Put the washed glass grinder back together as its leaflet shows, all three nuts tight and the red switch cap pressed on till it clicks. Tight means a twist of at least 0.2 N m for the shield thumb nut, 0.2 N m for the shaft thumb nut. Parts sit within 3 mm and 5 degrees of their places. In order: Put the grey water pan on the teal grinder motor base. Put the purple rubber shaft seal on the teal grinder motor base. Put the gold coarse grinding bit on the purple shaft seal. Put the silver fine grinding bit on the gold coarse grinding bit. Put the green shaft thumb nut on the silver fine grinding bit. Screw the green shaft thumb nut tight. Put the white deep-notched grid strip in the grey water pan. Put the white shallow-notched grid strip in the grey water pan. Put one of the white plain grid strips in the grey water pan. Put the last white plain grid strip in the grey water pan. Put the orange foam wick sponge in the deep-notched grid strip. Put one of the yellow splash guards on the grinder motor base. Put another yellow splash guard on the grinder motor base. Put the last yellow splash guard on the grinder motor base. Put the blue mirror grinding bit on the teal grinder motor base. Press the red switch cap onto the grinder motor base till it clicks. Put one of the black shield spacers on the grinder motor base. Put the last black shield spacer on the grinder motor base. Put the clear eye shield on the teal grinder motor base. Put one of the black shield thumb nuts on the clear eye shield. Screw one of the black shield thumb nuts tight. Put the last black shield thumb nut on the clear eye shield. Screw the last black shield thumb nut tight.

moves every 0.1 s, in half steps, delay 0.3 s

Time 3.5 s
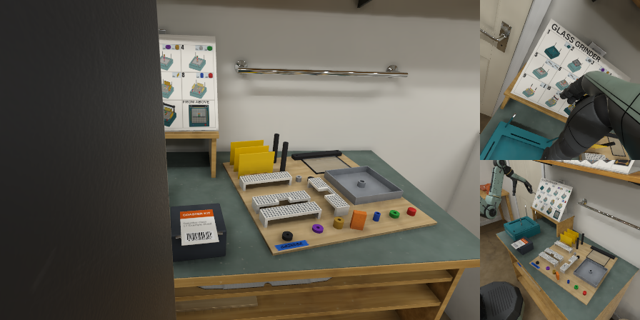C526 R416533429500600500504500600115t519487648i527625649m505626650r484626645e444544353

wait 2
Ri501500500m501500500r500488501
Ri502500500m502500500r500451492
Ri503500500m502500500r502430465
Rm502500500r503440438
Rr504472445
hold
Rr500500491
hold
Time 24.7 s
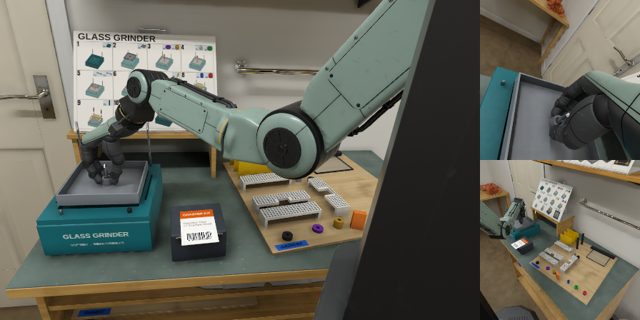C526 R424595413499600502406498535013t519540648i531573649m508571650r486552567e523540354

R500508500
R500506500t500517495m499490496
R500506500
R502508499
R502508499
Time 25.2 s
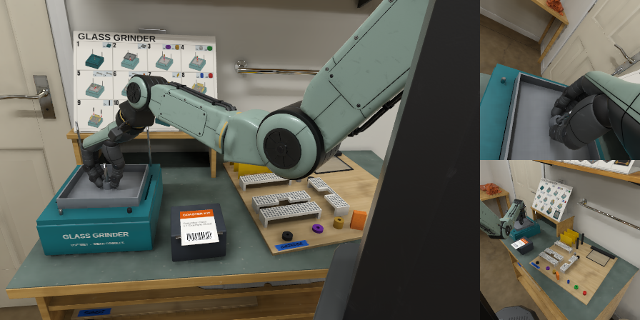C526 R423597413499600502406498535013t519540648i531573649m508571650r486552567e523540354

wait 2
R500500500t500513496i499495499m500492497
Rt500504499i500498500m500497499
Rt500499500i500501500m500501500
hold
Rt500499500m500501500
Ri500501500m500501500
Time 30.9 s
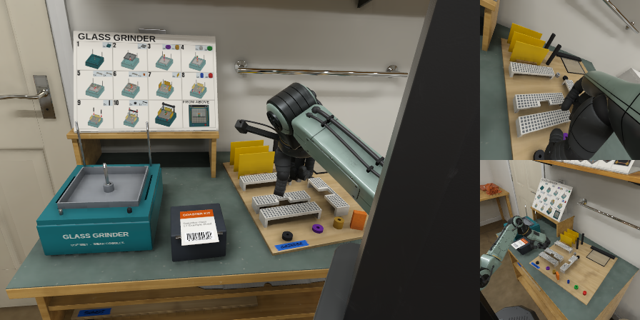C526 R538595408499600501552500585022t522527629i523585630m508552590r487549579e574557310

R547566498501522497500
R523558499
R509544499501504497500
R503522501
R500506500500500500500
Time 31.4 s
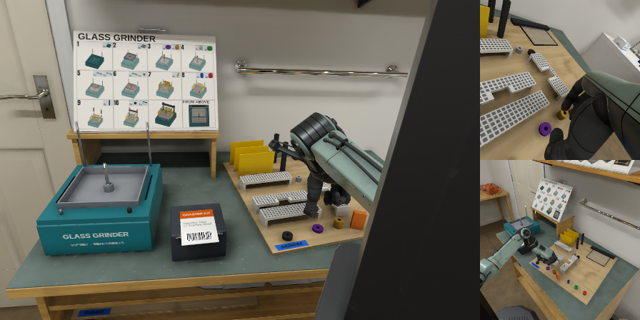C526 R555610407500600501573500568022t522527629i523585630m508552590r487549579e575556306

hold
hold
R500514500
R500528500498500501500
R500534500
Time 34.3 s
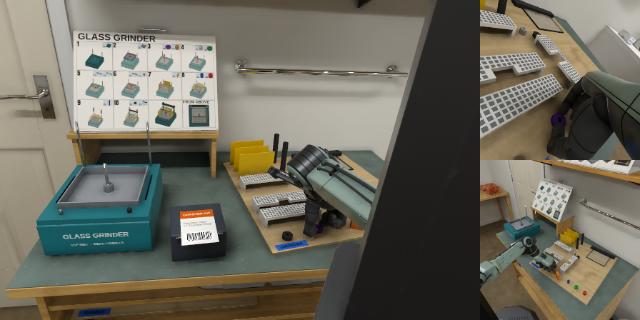C526 R556624407500600500574500567009t522535629i524574631m508553586r487549576e574556307

R500498500r500501497
R500484500m500500496r500501497
R498466501
R494444502500498500500m500501497r500501497
R488428501499496498500
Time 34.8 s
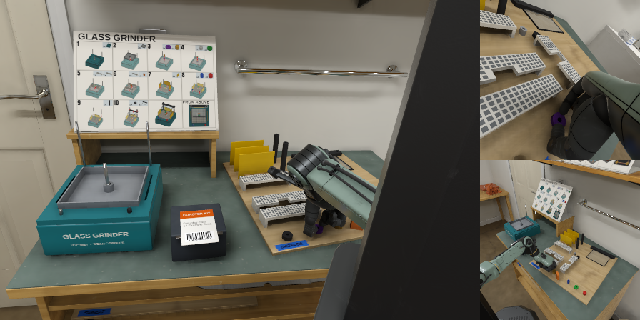C526 R556623407500600500574500567009t523535629i524574631m508553580r487550571e574556306

R469416501499490498500
R447410504500482500500
R422424506498476501500
R403444506498470501500
R390462508500464500500
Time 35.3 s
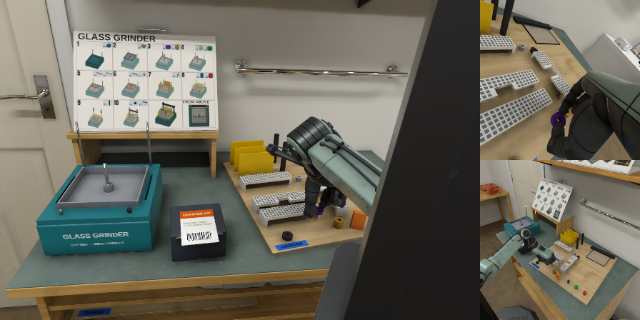C526 R551604407500600500570500572010t523535629i524575631m508554576r487551568e574557308

R385476507498462501500
R385482507498462501500
R383480508498462501500
R382482506498462501500
R382482506499462503500
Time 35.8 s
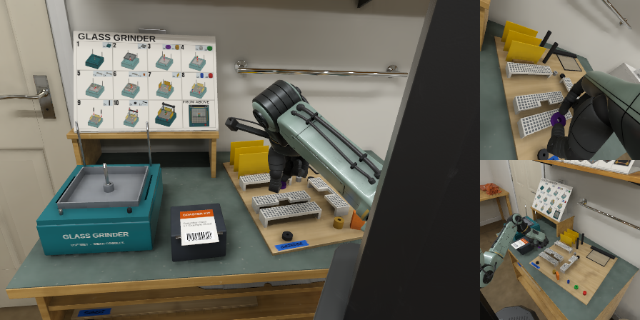C526 R523592409501600500545500590010t523535629i524575631m508554576r487551568e568557319

R383480508499462503500
R383480508499462503500
R382482506501460502500
R382482506501460502500
R383482508499462503500
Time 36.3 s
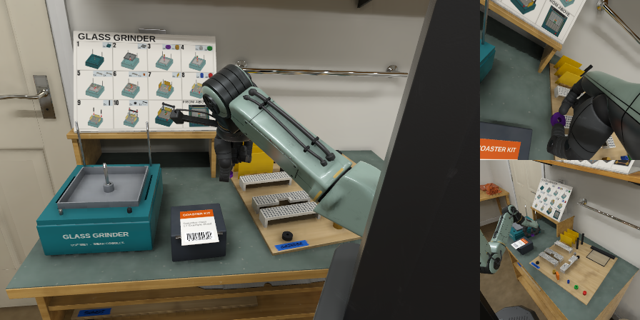C526 R490587410501600500510500599010t523535629i524575631m508554576r487551568e554556330

R383480508499462503500
R385480507499462503500
R383482505499462503500
R383484505501464502500
R389486506501464502500
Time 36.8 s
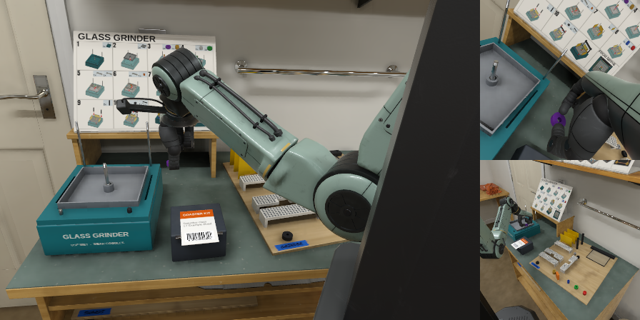C526 R461582412501600500478500597010t523535629i524575631m508554576r487551568e540552338

R402496505499468503500
R420508505499474503500
R447522504501482504500
R474528500501490504500
R490520499
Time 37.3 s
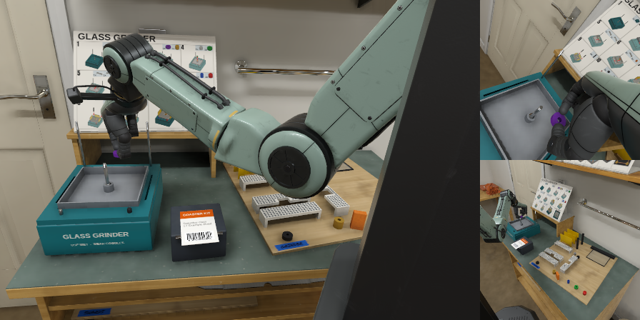C526 R429579413502600500445501583010t523535629i524575631m508554576r487551568e519540348

hold
hold
hold
R503502501
R503506501
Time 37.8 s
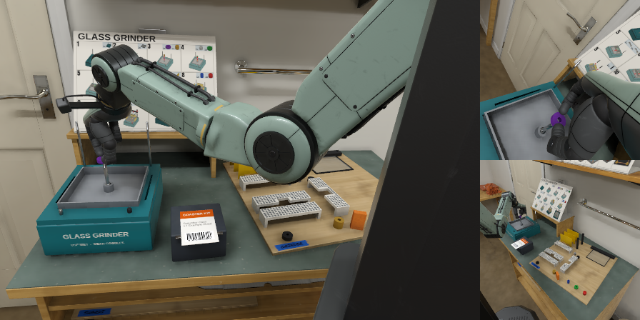C526 R423583414500600500439500579010t523535629i524575631m508554576r487551568e518540349

R502508499
R502510499
R500510500
R500510500
R500508500
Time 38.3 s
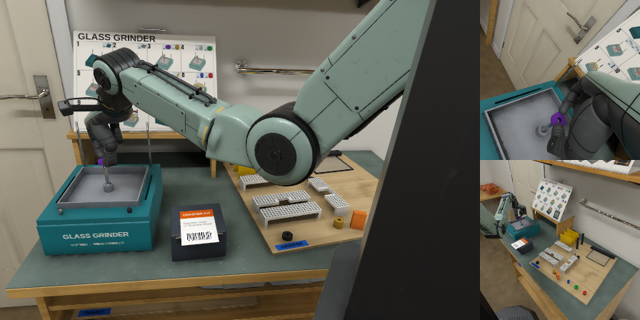C526 R424585414500600500439500579010t523535629i524575631m508554576r487551568e519540349

R500510500
R500510500
R500510500
R500510500
R502510499
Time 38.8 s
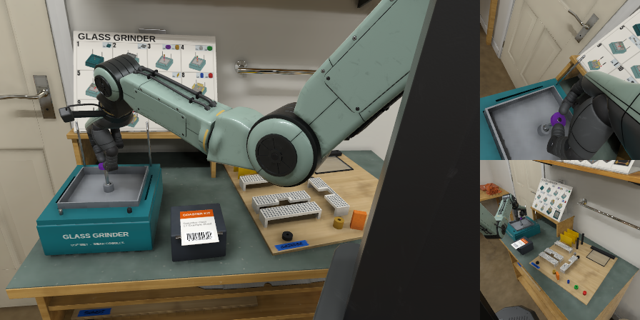C526 R424588414500600500439500579010t523535629i524575631m508554576r487551568e519540349

R502510499
R500510500
R500510500
R500510500
R500510500
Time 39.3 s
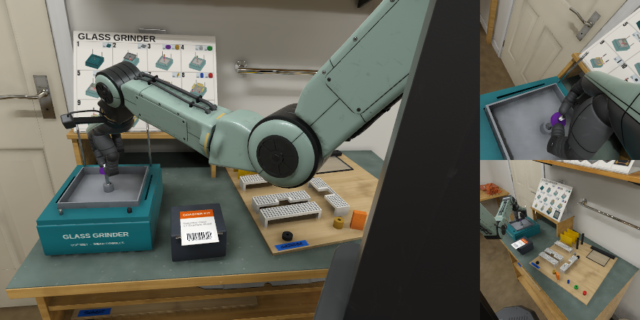C526 R424591414500600500439500580010t523535629i524575631m508554576r487551568e519540348

R500508500
R500508500t500503499i501494497m500500499r500501500
R500510500
R500512500
R502510499
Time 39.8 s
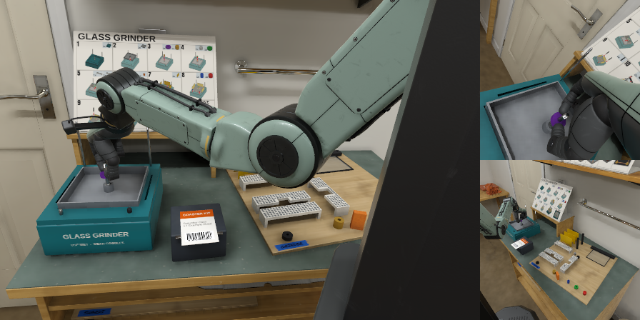C526 R424594414500600500439500580010t523535629i524574631m508554576r487551567e519540348

R502510499
R500510500
R500510500
R500510500
R502508499
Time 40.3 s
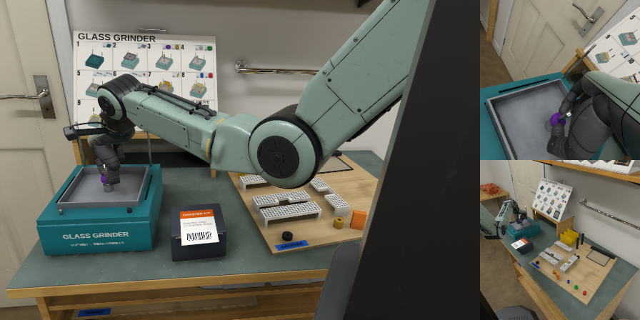C526 R424597414500600500439500579010t523535629i524574631m508554575r487552568e519541348

hold
hold
Rt500502499i500497499
Rt499500500i500499500
Rt500499500i500501500
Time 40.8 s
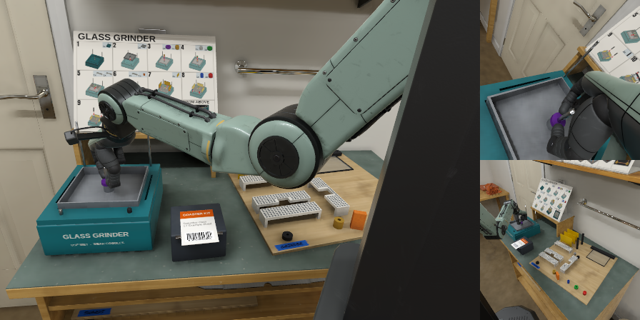C526 R424598414500600500439500580010t523535629i524574631m508554575r487552568e520541348

hold
Rt500498500i500501500
Rt500498500i500502500
Rt500495500i499506499m500500501r500500501
Rt500495500i499509499m500499506r500498505
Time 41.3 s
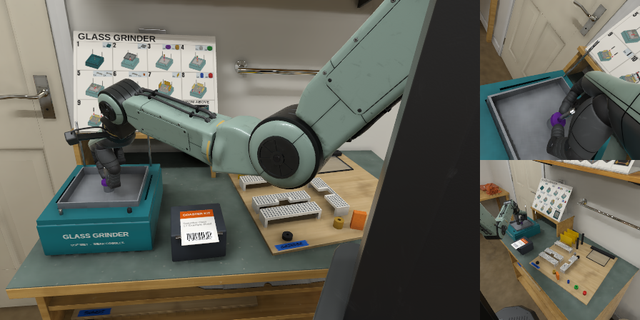C526 R424599414500600500439500580011t522534629i524575631m508554575r487552568e520541348

Rt500497500i499506500m500498509r500497508
Rm500498509r500497508
R498490501t500501499m500500507r500499506
R500474500i500499500m500501505r500500504
R500456500
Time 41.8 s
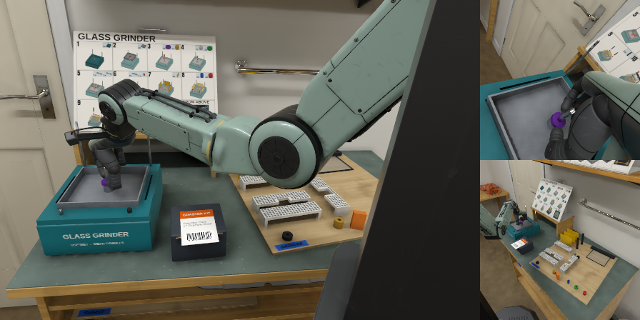C526 R424599414500600500439500580020t522529629i523584630m508552583r487549574e520541348

R500442500m500500502r500500502
R500434500
R500438500
R500456500
R500480500
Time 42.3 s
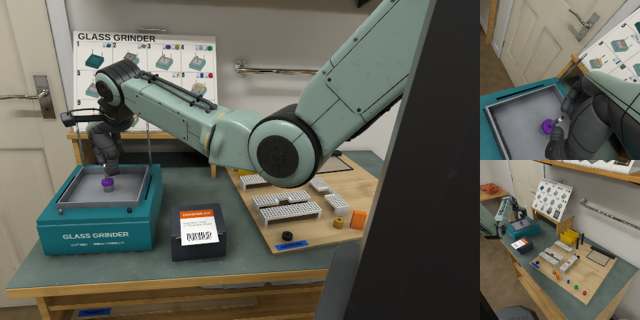C526 R424586414500600500439500580019t522529628i523583631m508552589r487548580e519540349

hold
hold
hold
Rt500499502i500502502m500500501
Rt500493510i500510512m499501513
Rt501482519i501526519m498517541
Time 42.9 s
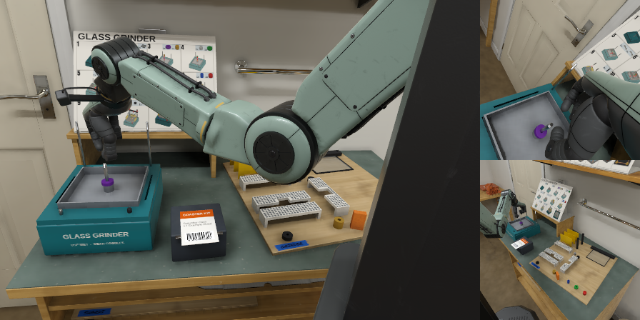C526 R424580414500600500439500579019t522530628i523583631m508552589r487548580e518539349

Rt500466518i503535515m499544555
Rt499469509i507529505m501569543
Rt497478500i507514499m502549520
Rt497490498i505505499m502528502
Rt498494499m501512499
hold
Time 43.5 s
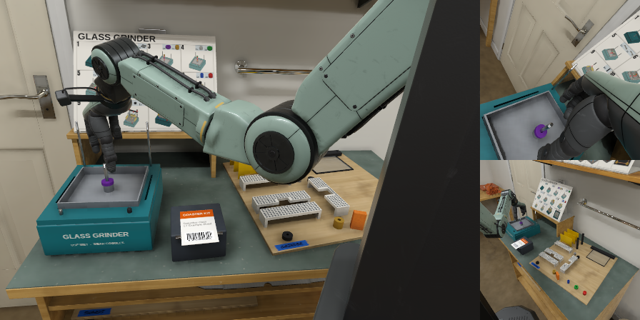C526 R424580414500600500439500579100t522495649i527622650m507606650r487548580e518539349

hold
hold
R512486499t500508501i500493501m500495500
R526476500t500511501i500490501m500492500
R548480500500498500500t500513501i500488500m500489500
